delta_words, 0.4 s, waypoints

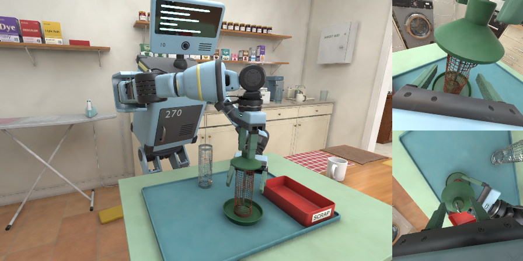R 149 212 578, -1 100 0, -18 0 98, 56. L 153 333 587, -36 42 -83, -92 1 40, 92. Base. Camera 439, 0 25 97, 100 0 0

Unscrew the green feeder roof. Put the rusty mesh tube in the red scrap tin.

R down 6 tipaway 0 L left 3 down 4 near 7 tipaway 0 B500500500
